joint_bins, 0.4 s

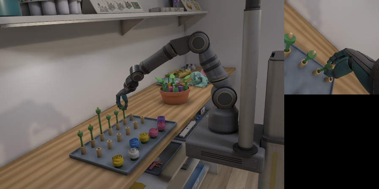R joints -19 16 -1 104 -33 30 51, 538 116 105, 0 0 -100, 99 -16 0, 18, tips 13 24 105, 20 54 106, 5 54 106. Torso joints 539. Base. Camera -167 1029 524, 51 -81 -30, -85 -51 -8

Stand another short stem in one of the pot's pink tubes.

129 126 129 127 130 131 125 3 129 135 126 127 126 127 128 126 126 128 128 128 128
